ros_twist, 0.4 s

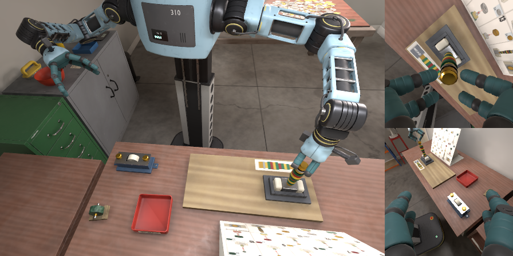R 389 -235 384, 24 80 -55, 92 -37 -12, 112, tips 19 -66 131, 19 66 131, -19 66 131, -19 -66 131. L 387 542 216, 0 -1 -100, 91 -42 0, 28, tips 19 22 109, 19 -22 109, -19 -22 109, -19 22 109. Base. Camera 784 346 775, -59 -26 -76, -34 94 -6

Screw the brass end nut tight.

right_twist: {linear: {x: 0.000, y: 0.000, z: 0.000}, angular: {x: 0.00, y: 0.00, z: 0.00}}
right_gripper: {position: 0.112}
right_thumb: {thumb_x: 0.000, thumb_y: 0.000, thumb_z: 0.000}
right_index: {index_x: 0.000, index_y: 0.000, index_z: 0.000}
right_middle: {middle_x: 0.000, middle_y: 0.000, middle_z: 0.000}
right_ring: {ring_x: 0.000, ring_y: 0.000, ring_z: 0.000}
left_twist: {linear: {x: 0.001, y: 0.000, z: -0.052}, angular: {x: 0.00, y: 0.00, z: 0.00}}
left_gripper: {position: 0.027}
left_thumb: {thumb_x: 0.000, thumb_y: 0.000, thumb_z: 0.000}
left_index: {index_x: 0.000, index_y: 0.000, index_z: 0.000}
left_middle: {middle_x: 0.000, middle_y: 0.000, middle_z: 0.000}
left_ring: {ring_x: 0.000, ring_y: 0.000, ring_z: 0.000}
cmd_vel: {linear: {x: 0.000, y: 0.000}, angular: {z: 0.000}}
